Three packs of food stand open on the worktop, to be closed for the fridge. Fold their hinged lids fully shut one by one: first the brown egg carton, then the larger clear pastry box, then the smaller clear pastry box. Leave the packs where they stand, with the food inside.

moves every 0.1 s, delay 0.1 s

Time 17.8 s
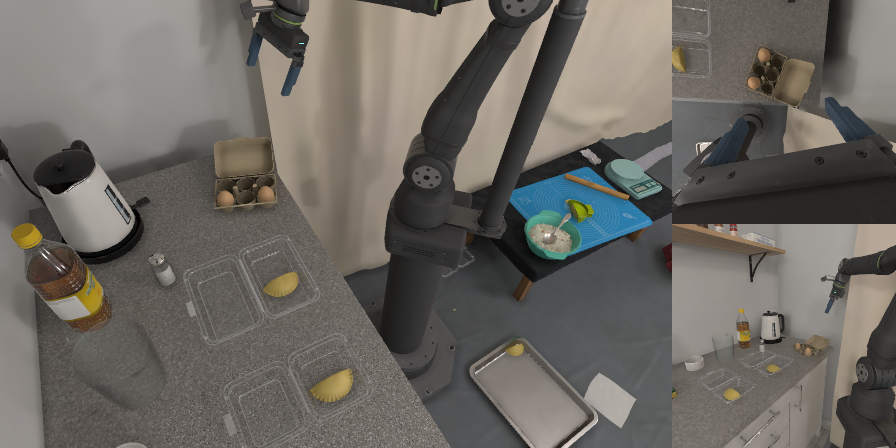C548 R460626476461591489432479570110

hold
R499506505501497502500
R498514513503493504500
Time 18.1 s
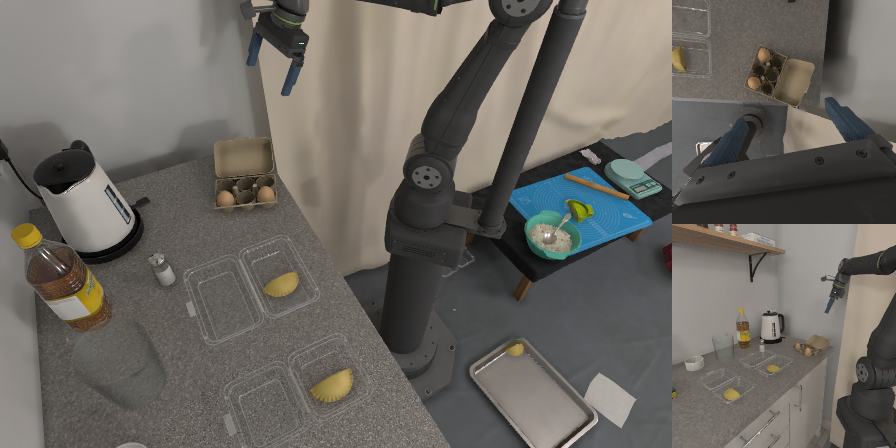C548 R460627476460591489431478569110

R498520517505490506500
R498523516506487507500
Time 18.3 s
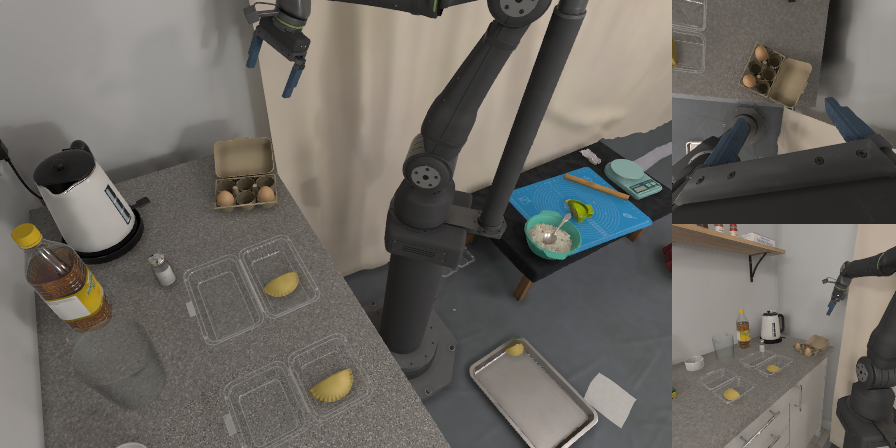C548 R459631480457590489427473562110

R498522514507486508500
R498522513508486508500
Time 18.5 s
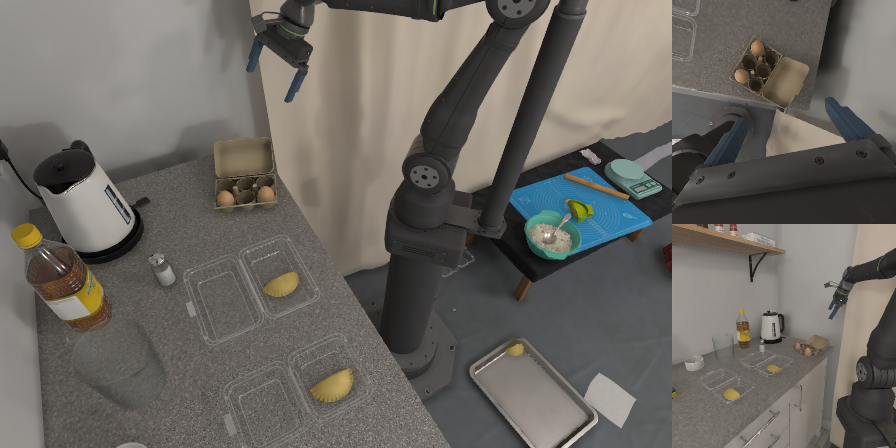C548 R459636483453588489422465553110

R498520511508487508500
R498519510508487508500
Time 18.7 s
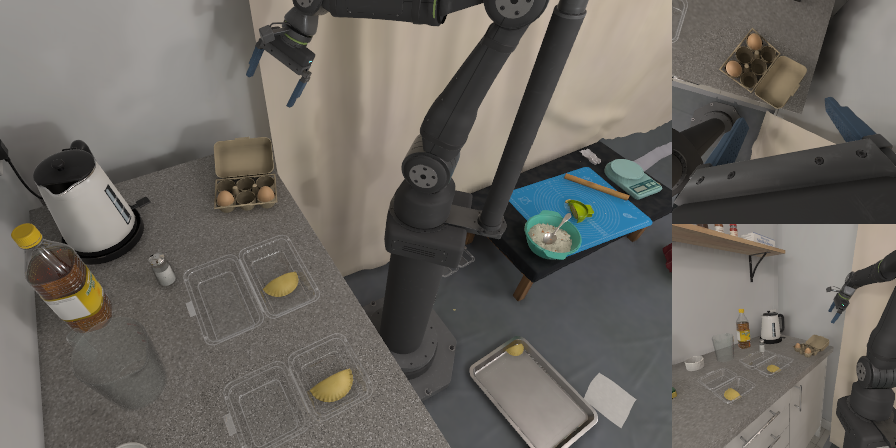C548 R458640486449585489420458543110

R498519509509486509500
R498520509510486509500
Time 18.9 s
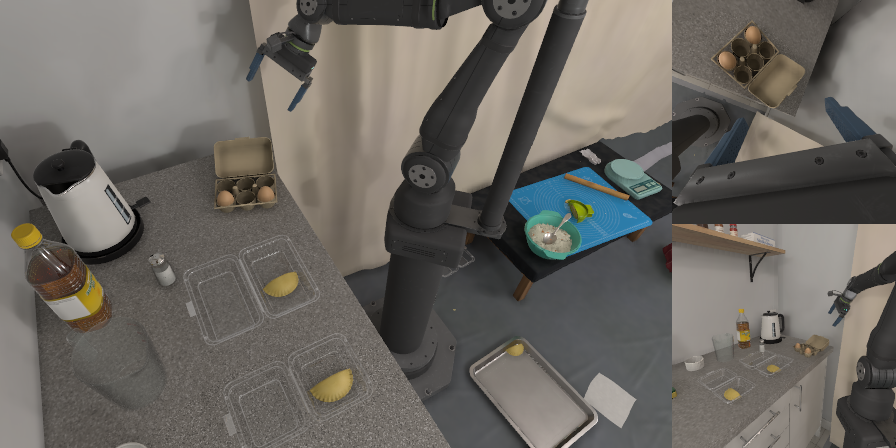C548 R458645488445583489419450531110

R498520509509487508500
R497521508509488508500
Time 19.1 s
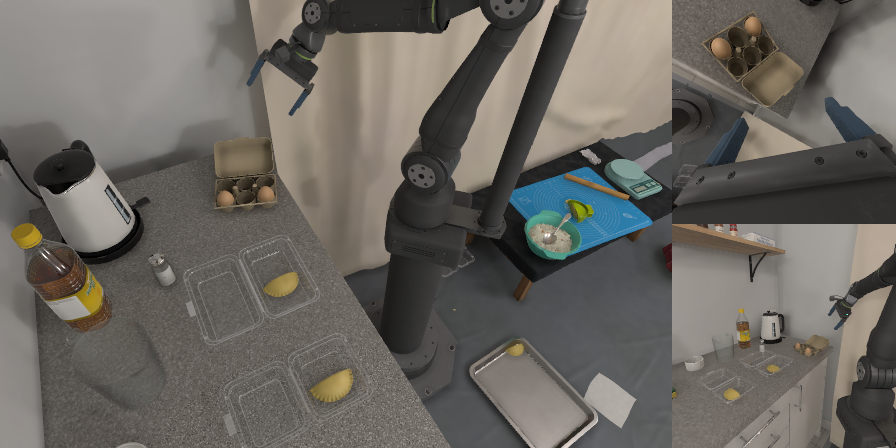C548 R458649490441580489420443520110

R495523508510488508500
R494525507511488508500
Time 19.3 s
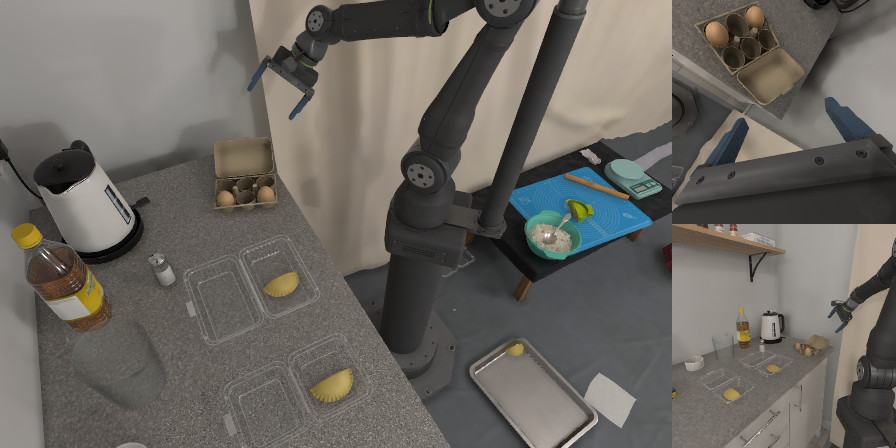C548 R457654491437577489422437508110

R493525506510489507500
R492524503508491506500
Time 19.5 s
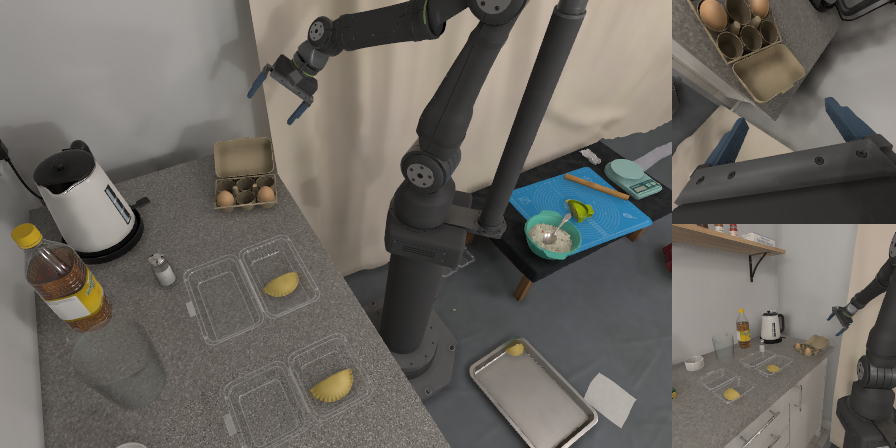C548 R455659493434574490426433497110

R494518501505494504500
hold
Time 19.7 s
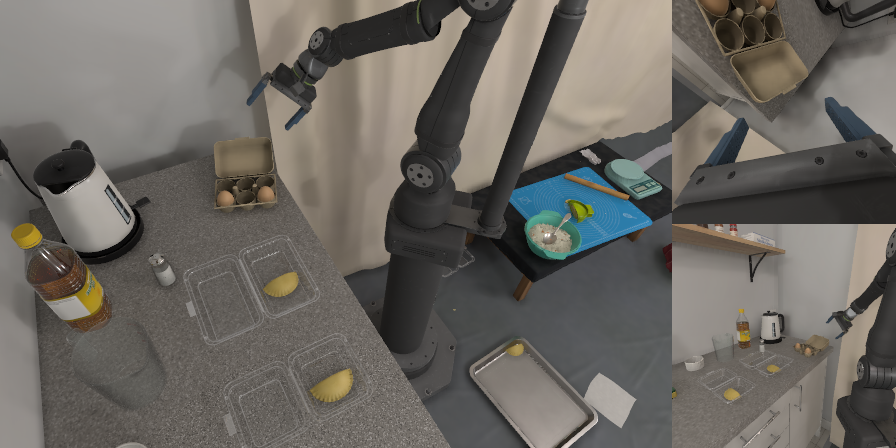C548 R454664493432572490428431491110

R500501500501499501500
hold
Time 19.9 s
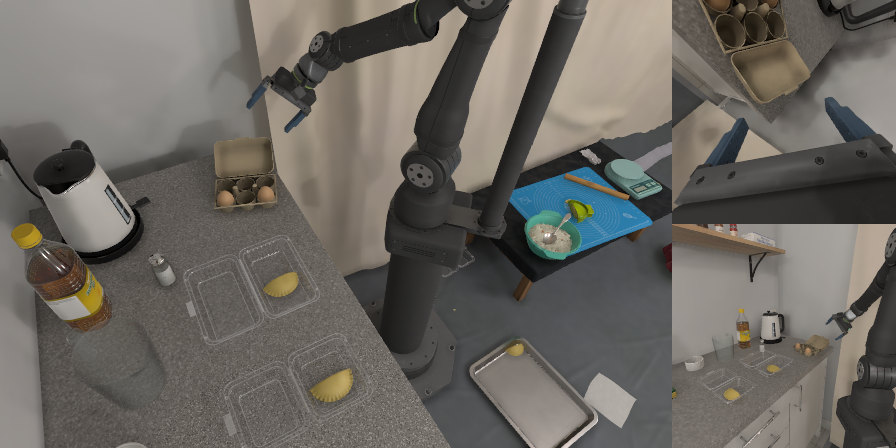C548 R454664493431572490429431489110

hold
R499501500
R496508500
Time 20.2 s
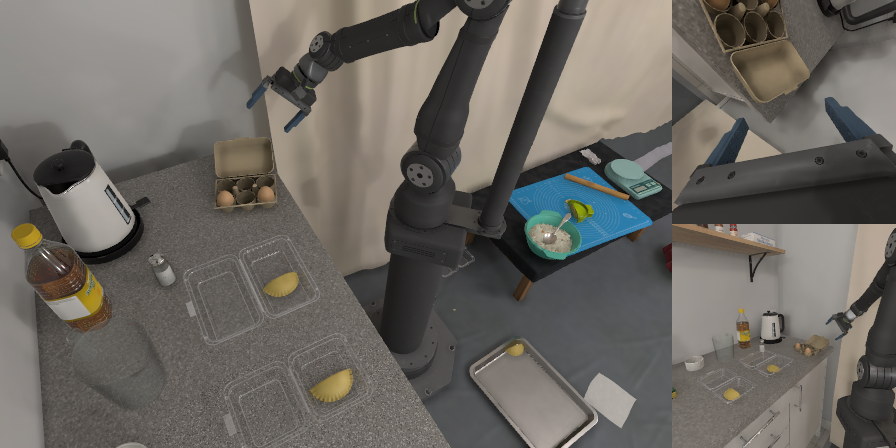C548 R454664493431572490429430489110

R493516499
R489523499
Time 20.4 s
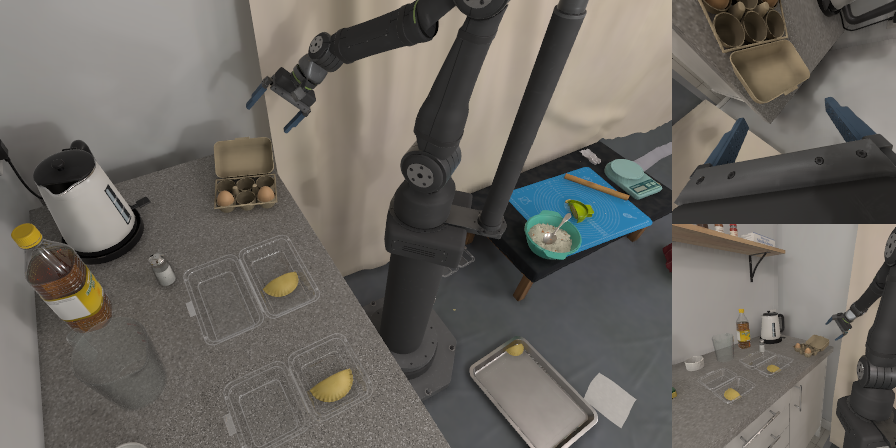C548 R452666493431572490429430489110

R487527500
R485528500
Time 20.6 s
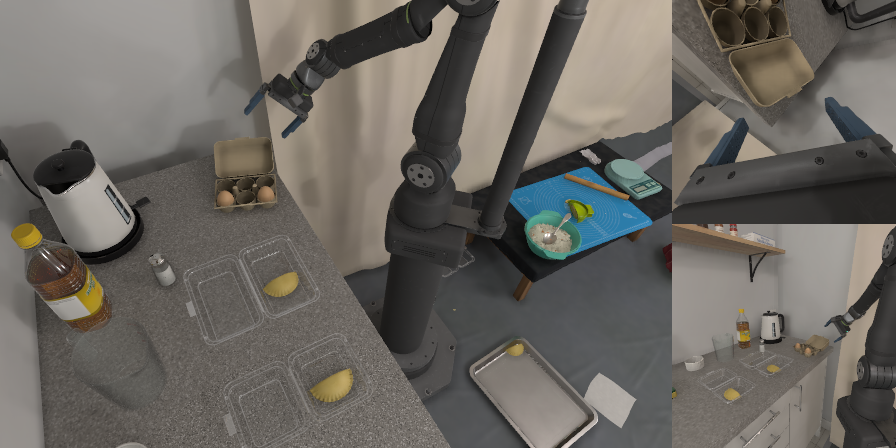C548 R450672493431572490429431489110

R485526499
R484522499
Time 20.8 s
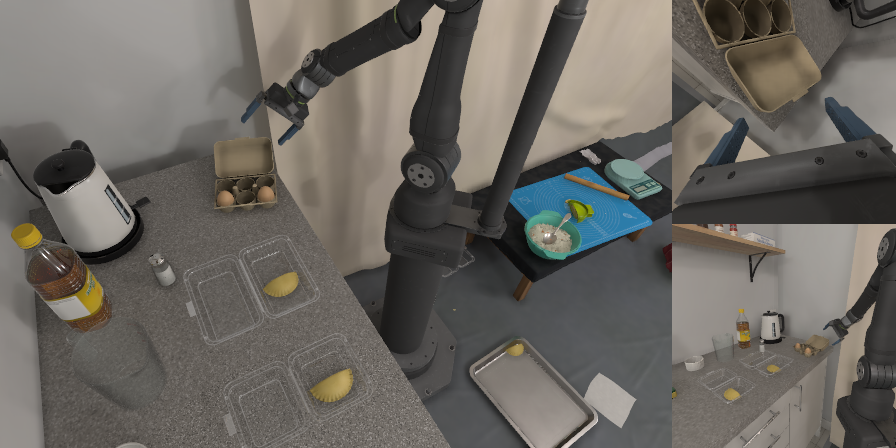C548 R447677493431572490429431489110

R484515498
R486506498
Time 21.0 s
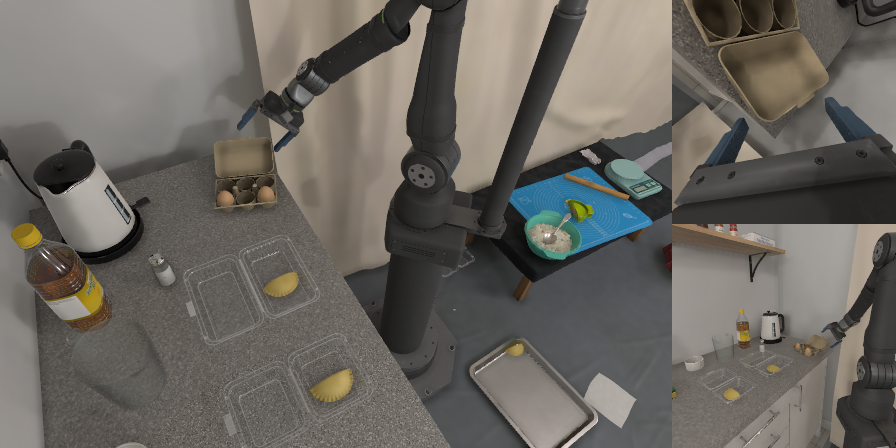C548 R443682493431572490429431489110

R490498497
R495484495
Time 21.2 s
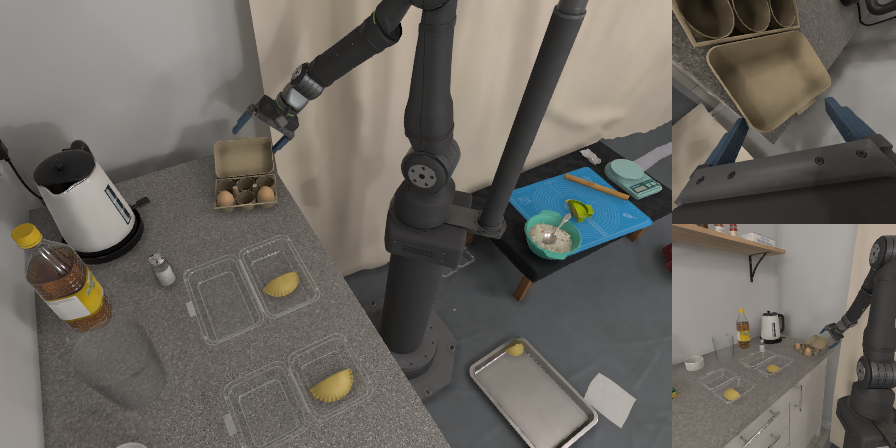C548 R440683492431572490429431489110

R500472491
R503463483
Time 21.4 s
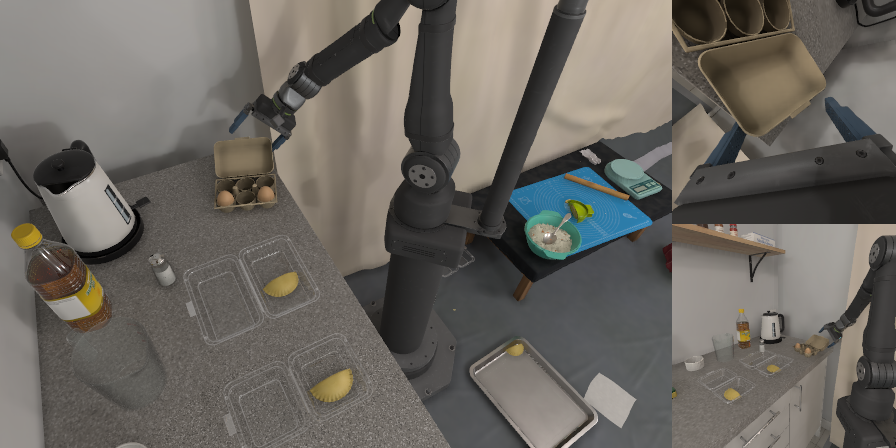C548 R440677490431572490429431489110

R503461474
R503467465501500498500
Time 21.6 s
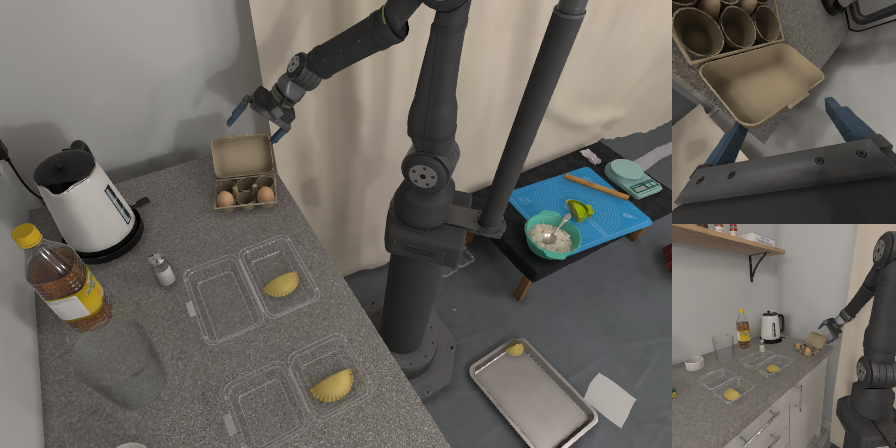C548 R440670486431572490429430489110

R500476459501500496500
R494487454502500494500
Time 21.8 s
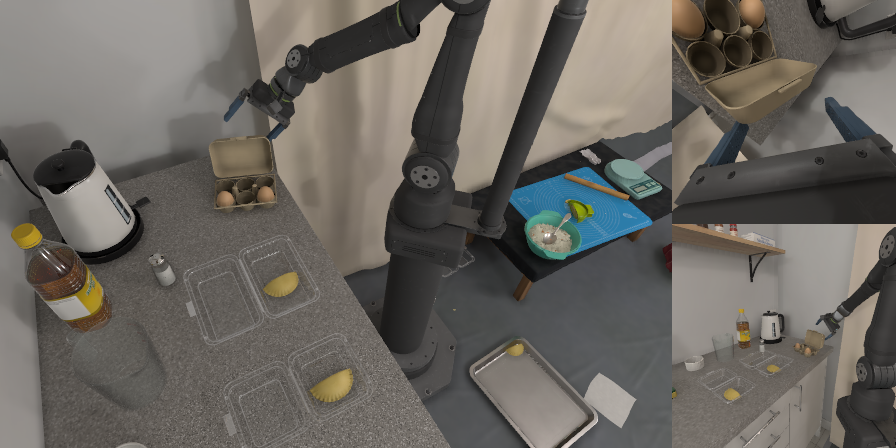C548 R441664478433573491428432489110

R488499454503501493500
R486510457503501493500
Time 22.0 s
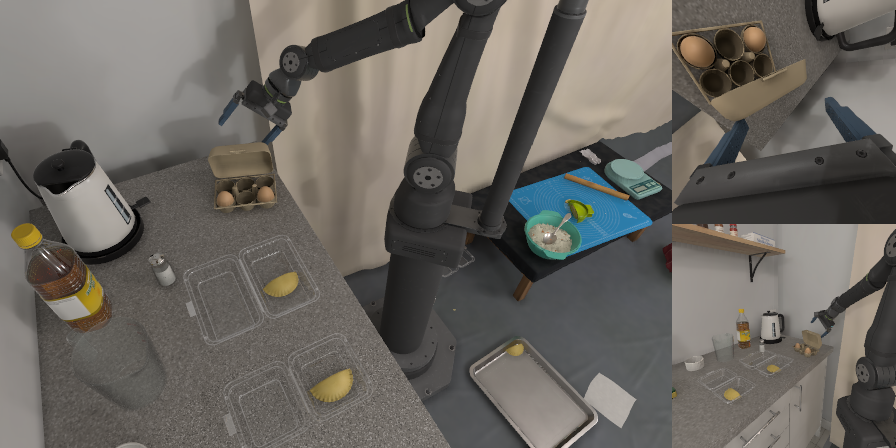C548 R439662468436577492424436487110

R487517462502500494500
R491521471501500495500
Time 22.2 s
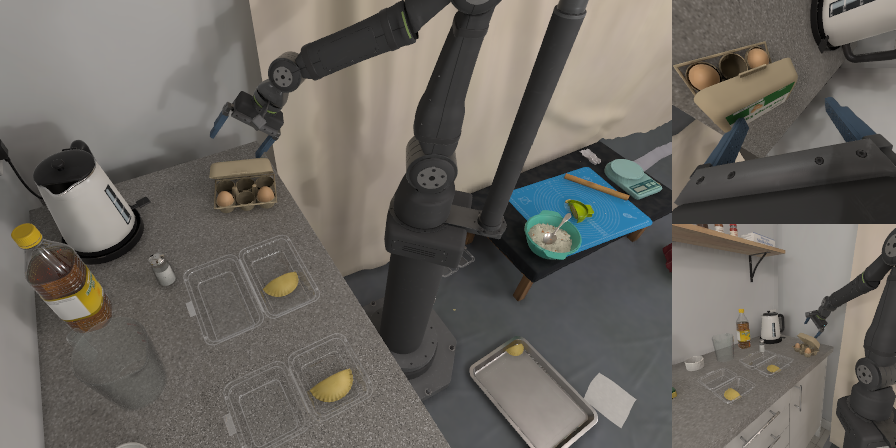C548 R436664459440580494421440486110

R495521479501500496500
R498518487
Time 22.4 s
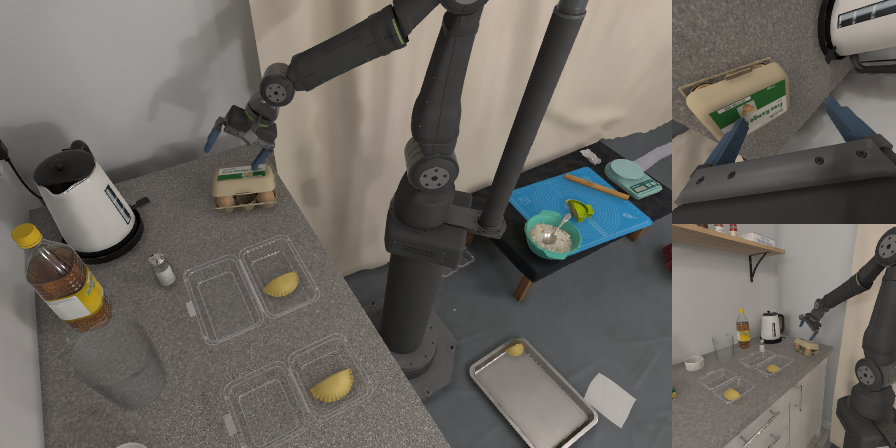C548 R434669453443582495419443486110

R500515493
R501508498
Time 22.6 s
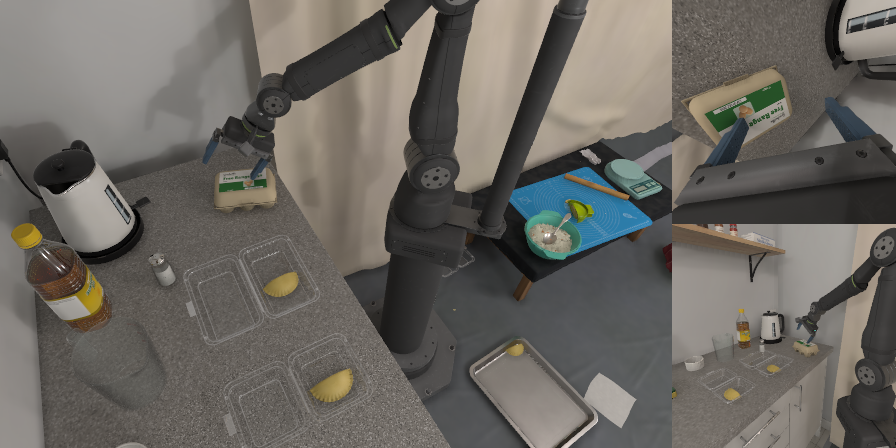C548 R434672451444583495418444485110

hold
R500504499
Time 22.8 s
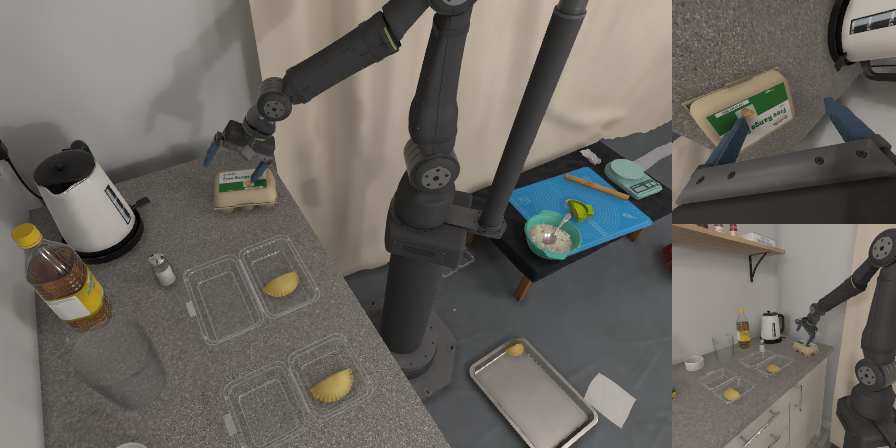C548 R434673451444583496418444485109

hold
R500503499
R500498499
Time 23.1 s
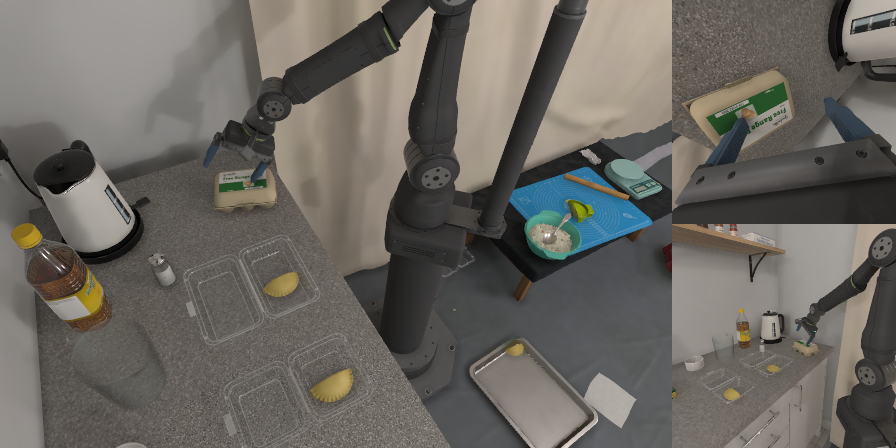C548 R434673451444583496418444485109

R500491495500498500500
R497484479501489499500
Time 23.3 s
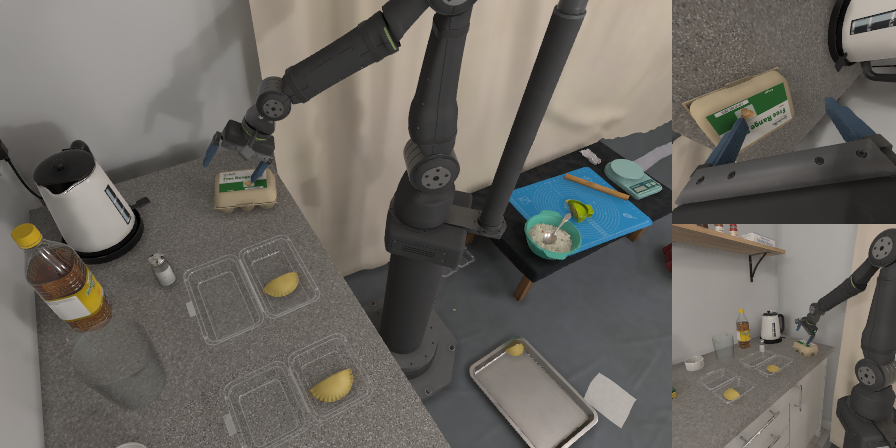C548 R434671450445583495418445484110

R494481460502479497500
R493485449502470497500
